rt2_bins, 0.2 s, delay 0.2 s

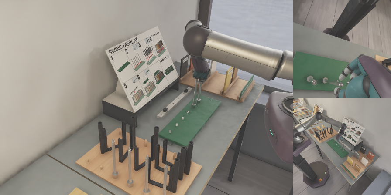R 387 -391 174, 22 -22 -95, -67 67 -31, 10, tips 14 29 125, 16 63 125, 7 45 64, -10 42 56, -22 41 51. Base. Camera 393 773 773, 17 -83 -53, -98 -21 1

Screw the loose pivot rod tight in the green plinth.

0 127 128 128 128 128 148 220 128 129 128 128 128 128 128 128 131 128 128 131 128 128 130 128 128 128
